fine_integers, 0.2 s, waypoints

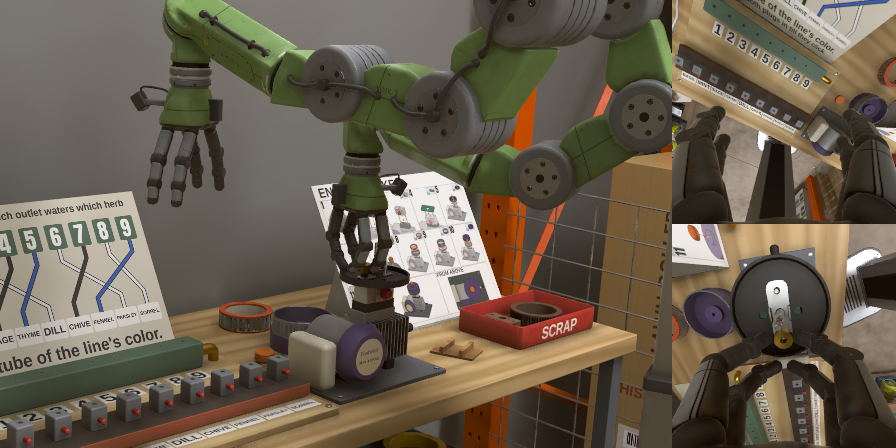R 459 -192 192, 0 0 -100, -89 45 0, 23, tips 18 -20 146, 18 19 147, -18 11 144, -18 -10 144. L 628 51 329, 0 0 -100, 14 -99 0, 126, tips 18 74 147, 18 -74 147, -18 -74 147, -18 74 147. Base. Camera -260 1416 635, 42 -88 -21, -90 -44 5
45929,-19201,19154,16447,-26761,-7,2317,1849,-2013,14609,1843,1904,14689,-1842,1058,14382,-1842,-1008,14425,62810,5111,32926,-31310,-2232,-36,12610,1842,7400,14658,1842,-7408,14653,-1842,-7408,14653,-1842,7407,14654,0,0,0

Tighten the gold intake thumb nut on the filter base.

44346,-19207,19197,26946,-16282,-45,1246,1849,-1493,14711,1842,1309,14690,-1842,1358,14682,-1842,-1208,14725,62763,5138,32943,-31308,-2231,-39,12610,1842,7401,14657,1842,-7408,14653,-1842,-7409,14653,-1842,7408,14653,-8,3,-13
